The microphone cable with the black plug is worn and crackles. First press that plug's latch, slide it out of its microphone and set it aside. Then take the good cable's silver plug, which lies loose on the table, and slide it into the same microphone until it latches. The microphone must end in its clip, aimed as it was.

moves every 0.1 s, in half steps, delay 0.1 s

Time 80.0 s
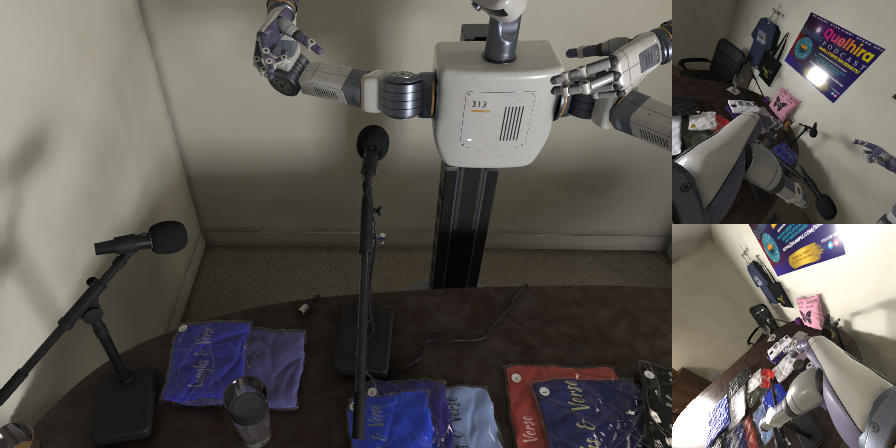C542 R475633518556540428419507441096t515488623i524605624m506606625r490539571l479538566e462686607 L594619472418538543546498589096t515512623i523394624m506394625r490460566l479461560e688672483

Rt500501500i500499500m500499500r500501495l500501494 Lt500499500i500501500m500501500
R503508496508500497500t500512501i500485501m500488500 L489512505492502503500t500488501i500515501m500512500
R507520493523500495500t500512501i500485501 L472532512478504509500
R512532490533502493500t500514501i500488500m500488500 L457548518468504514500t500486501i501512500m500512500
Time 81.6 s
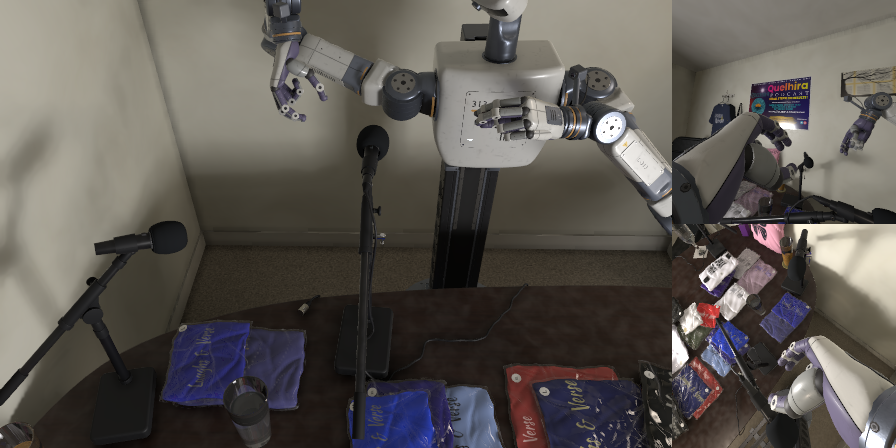C542 R483658511567570475426561472046t515517624i524577625m506577625r490540566l478540560e462656599 L563653483408533522540575553024t515472623i523434625m507433625r490460565l478461559e676714484

R510548483536500489500e499460467 L443566520467504519500t500503501i500498501m500499500r500500501l500500501
R512550486536500489500e497466463 L441568520467504519500
R514550484536500489500e505454464 L439568517467504521500
R526554486536500491500e509450463 L439568519465506519500
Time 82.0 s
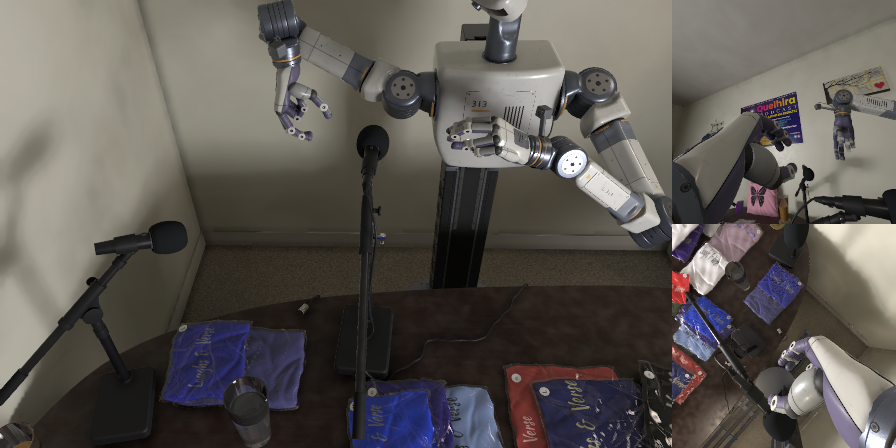C542 R485668509572569492430571489046t515516624i524577625m506577625r490540566l478540560e462648593 L551666487405525518530590533027t515474624i523432626m507432625r490460566l478461559e671724487

R542558488535500495500 L439570515465504519500
R555556494531502498500 L437572513465504515500
R557550496526502500500 L432578510464502511500
R542534500516502500500 L432576506467502503500
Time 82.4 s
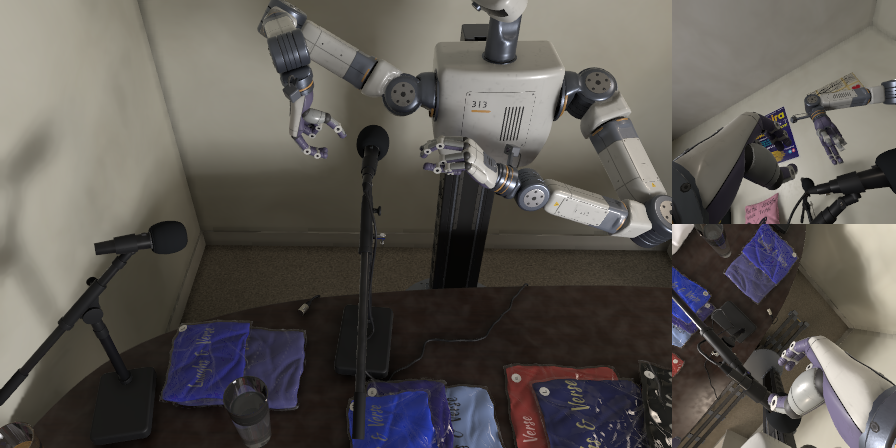C542 R495679508573568506432573505046t515516624i524577625m506577625r490540566l478540560e463640585 L539680490403519515520598509028t515475624i523432626m507432625r490460566l478461560e668718483

R520518501 L441566504472500500500
L459542502482500499500
L481520503490500499500
hold
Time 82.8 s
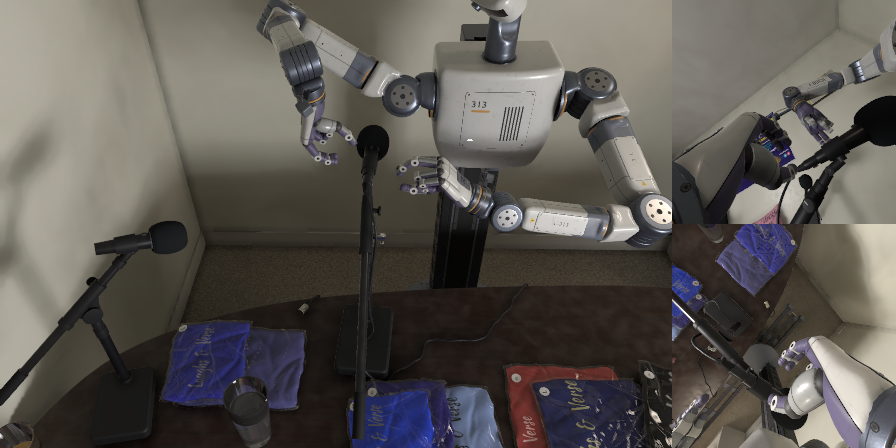C542 R498681508573568508432573507046t515516624i524577625m506577625r490540566l478540560e463640583 L530689490403520512520598495028t515475624i523432626m507432625r490460566l478461560e662715480

L502500498
hold
R504502501 L494500501
R518516503 L475504506
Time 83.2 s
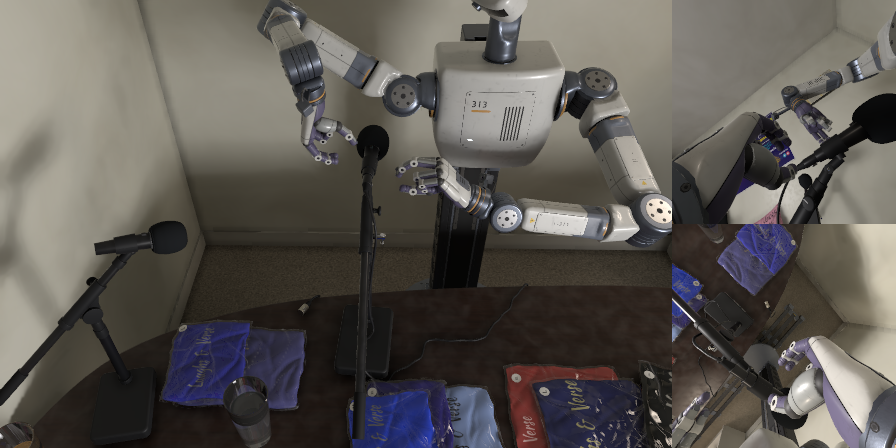C542 R498681508573568508432573507046t515516624i524577625m506577625r490540566l478540560e463640583 L530690490403521512520598495028t515475624i523432626m507432625r490460566l478461560e662715480

R534530505502500498500 L456508512502498500500
R542540506 L446512512
R542540506 L448512513502498500500
R538536505500498500500 L456510510
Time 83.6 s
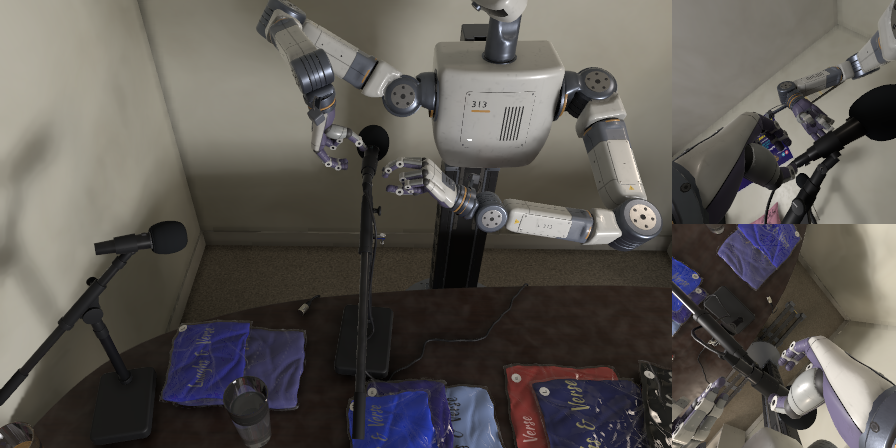C542 R505687509574567509432573508046t515516624i524577625m506577625r490540566l478540560e463640583 L521691492403521512521598496028t515475624i523432626m507432625r490460566l478461560e652720481

R534530505 L464508511
R530524504 L475506508
R524520503t500505500i500495500m500495500 L479504507
R514512502 L481504505
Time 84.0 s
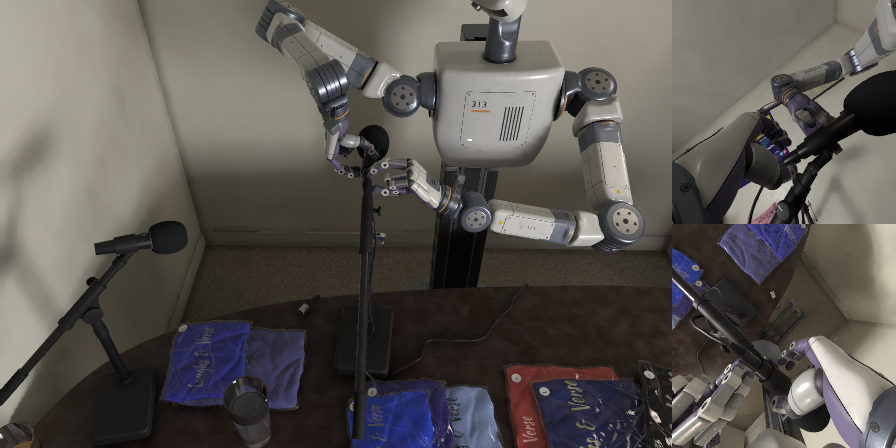C542 R511693510574567509432573507044t515517624i524576625m506576625r490540566l478540560e463640581 L515693494403521512520598496028t515475624i523432626m507432625r490460566l478461560e646722483

Rt500505500i500495500m500495500 L483504506
Rt500504500i500495500m500495500 L489504505
Rt500504500i500495500m500495500
Rt500499500i500495500m500495500
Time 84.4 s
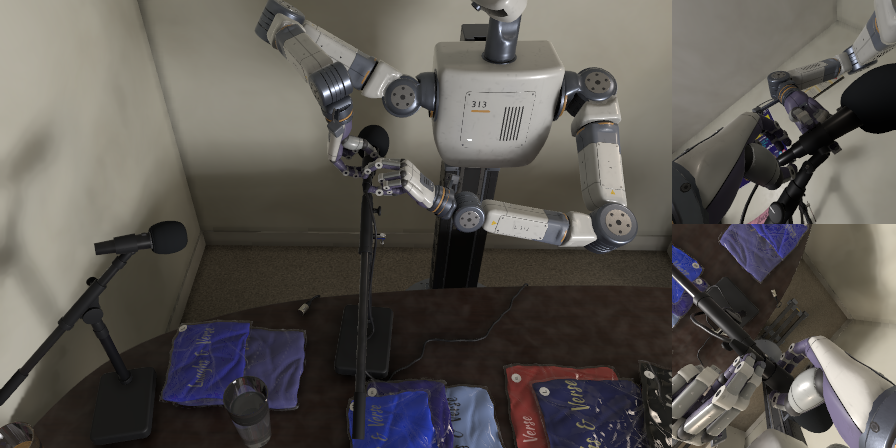C542 R512693510574567509432573507033t515521625i524569625m506570626r490540566l478540560e463640581 L512693495403521512520598496028t515475624i523432626m507432625r490460566l478461560e643723483

Ri500495500m500500499
Rt500507499i500498500m500497499
Rt501518496i499494498m500493497r500500497l501500498
Rt502526493i498489496m500488496
Rt502526493i498487496m499487496r500500497l501500497
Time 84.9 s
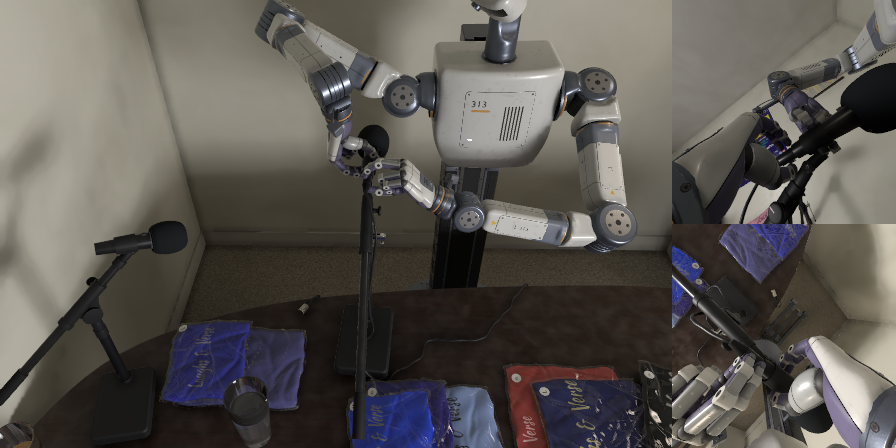C542 R512693510574567509432573507031t515523624i524569626m506569625r490540564l479540559e463640581 L513693495403521512520598496028t515475624i523432626m507432625r490460566l478461560e644723483

Ri499486496m499487495r500500497
Ri499486496r500500497l500500498 Lt500495500i500506500m500504500
Rr500500497l500500498
Rr500500497l500500498 Lt500495500i500506499m500504500
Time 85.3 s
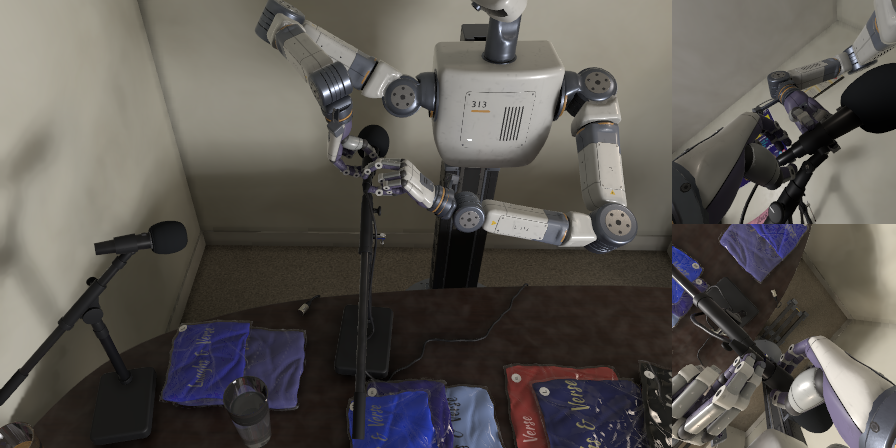C542 R512693510574567509432573507030t515523624i524568625m506568625r490540561l479540556e463640581 L513693495403521512520598496023t515473625i523435626m507434625r490460566l478461560e644723483

Lt500501500i500506500m500504501
Rr500501497l500501498 Li500501500m500504501
Lm500505500
Lt500496499i500503499m500502499
Rr499501499l500501498 Lt501483496i499510498m499506497r500500498l501500499
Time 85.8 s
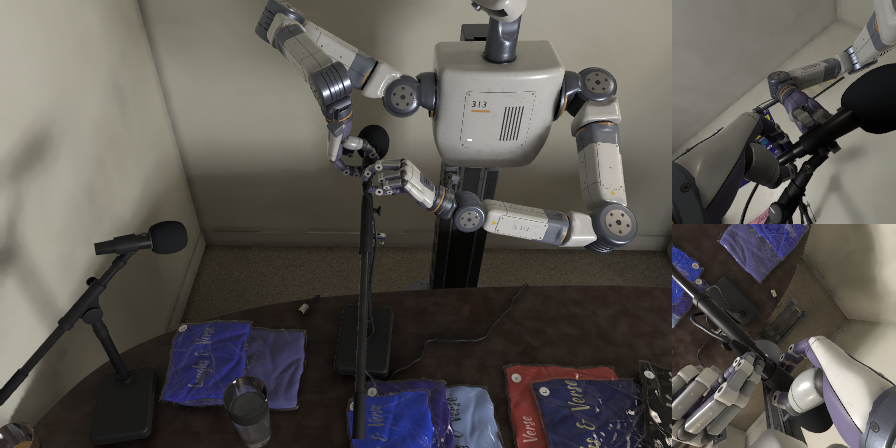C542 R512693510574567509432573507030t515523624i524568625m506568625r490541557l479541553e463640581 L513693495403521512520598496020t515474625i524439626m507439626r490460566l478461560e644723483

Lt502473491i498515495m499511494r500500497l501500497
Lt503468487i497517493m499515492
Rr500502499 Lt504470488i497517493r500500497l501500497
Li497518493m499515493r500500497
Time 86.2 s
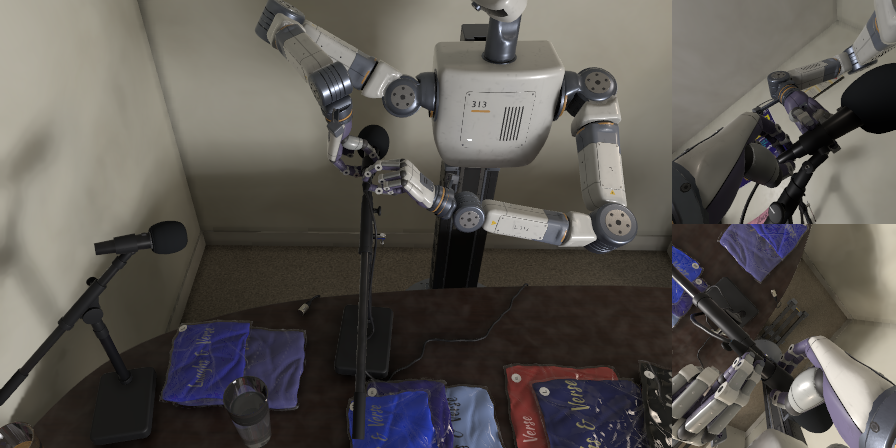C542 R512693510574567509432573507030t515523624i524568625m506568625r490542556l478542551e463640581 L512693495403521512520598497014t514469624i524440626m507440625r490460563l479461556e643723483

Lr500500497l500500498
Li496518493r500500497l500500498
hold
Lr500499497l500499498
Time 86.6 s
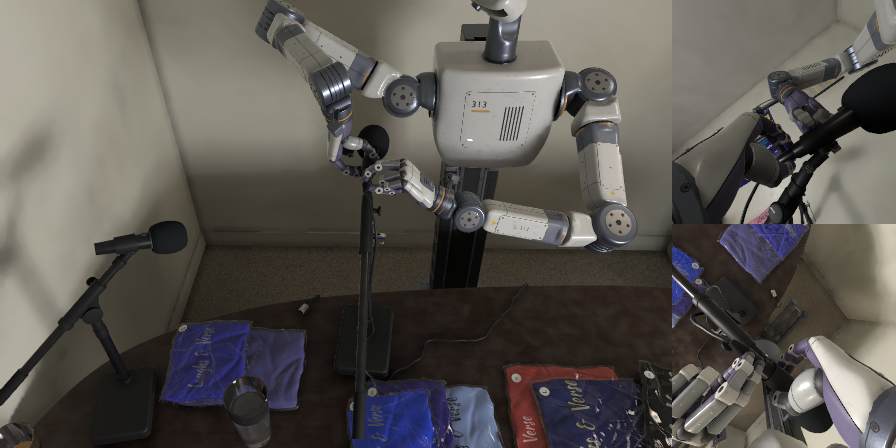C542 R512693510574567509432573507030t515523624i524568625m506568625r490543556l478542551e463640581 L513693495403521512521598497014t515469624i525440626m507440625r491460559l479461554e644723483

L500500498
L499500494
L498500488t505471488r499499499l500499499
L498500484
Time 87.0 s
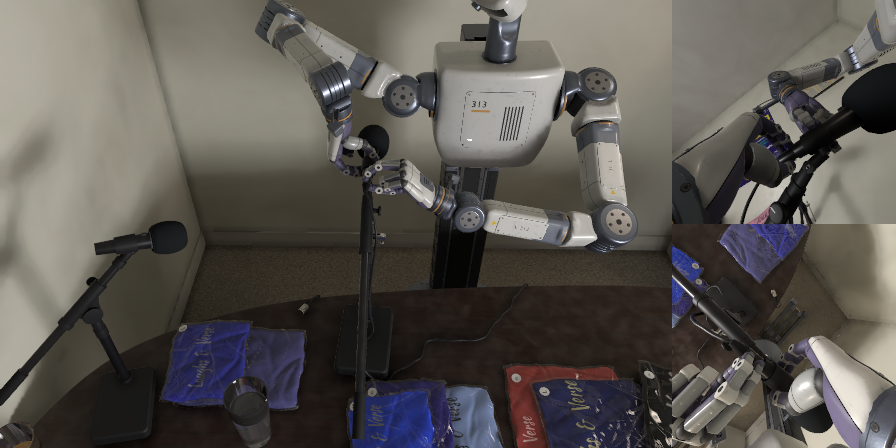C542 R512693510573567509432573507030t515523624i524568625m506569625r490543556l478542551e463640581 L512693494403521512521598496014t515469624i525441626m507440625r490459557l479459552e644722483

L497500479500498500500
L497500477i495518492r500499499l500499499
L498502473
L499500482t504470488i496519492m498514493r500498499
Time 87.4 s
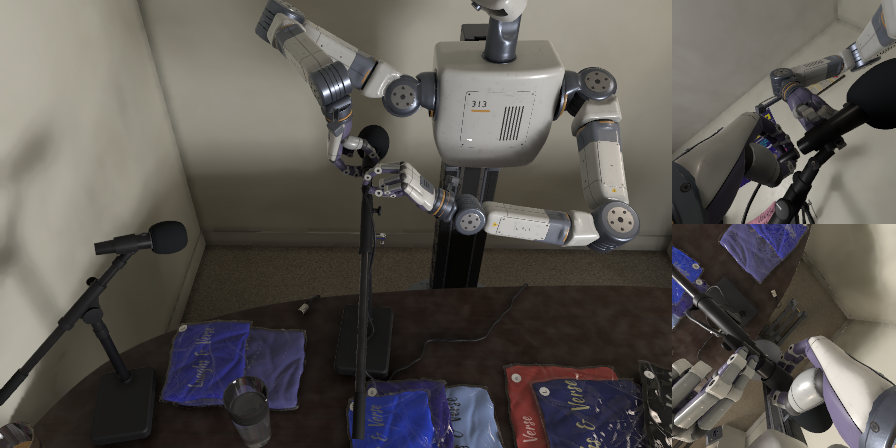C542 R511693510574567509432573507030t515523624i524568625m506568625r490543556l478542551e463640581 L512693491403521511521598497012t516469624i524442625m507442625r490458556l478458551e644720481

L498500488
L497498490
L497498490
hold
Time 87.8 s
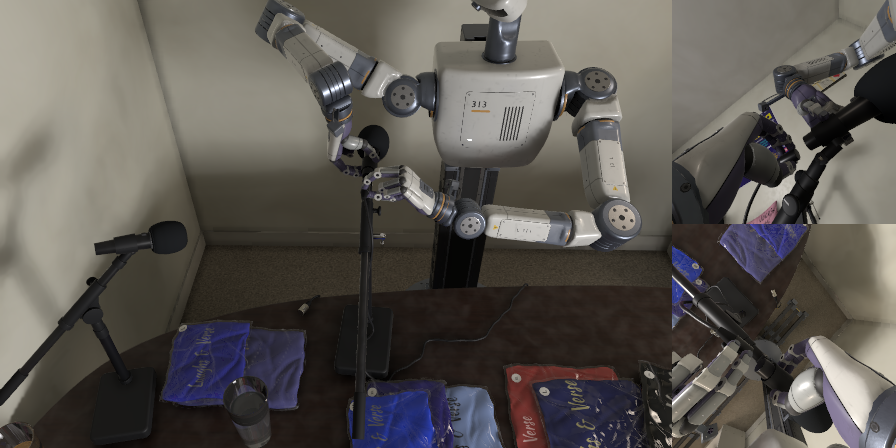C542 R512693510573567509432573507030t515523624i524568625m506569625r490543556l478542551e463640581 L512693488403521511521598497012t515470624i526444625m506442624r490457556l478458551e643718480

Lt506468486i494516493m499513494
hold
hold
hold
